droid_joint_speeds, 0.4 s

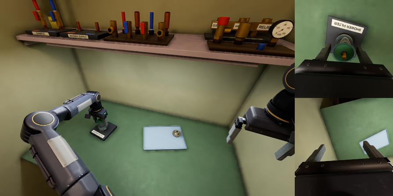R joints -37 4 -9 85 -17 100 27, 356 -163 416, 0 0 -100, 0 100 0, 110. L joints 68 48 54 70 -57 75 -8, 445 568 90, 0 0 -100, -9 100 0, 74. Torso joints 513. Base. Camera 51 37 741, 73 33 -60, 41 -91 0

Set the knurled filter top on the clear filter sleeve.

[0.00, 0.00, 0.00, 0.00, 0.00, 0.00, 0.00, 0.00, 0.00, -0.06, 0.02, 0.00, 0.05, 0.05, -0.01, 0.33, 0.000, 0.000, 0.000, 0.000]
